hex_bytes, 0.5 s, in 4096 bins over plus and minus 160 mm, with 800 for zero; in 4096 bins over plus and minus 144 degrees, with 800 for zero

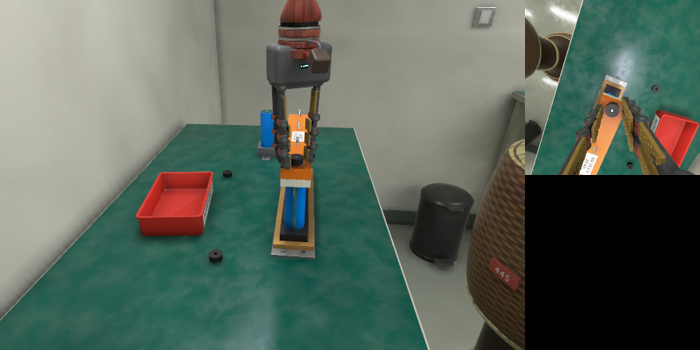R 55 243 569, 1 100 0, -95 1 -30, 34. Base. Camera 444, -1 45 89, 100 1 0

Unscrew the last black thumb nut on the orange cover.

7F77FD8018057FCB51BDB800800800
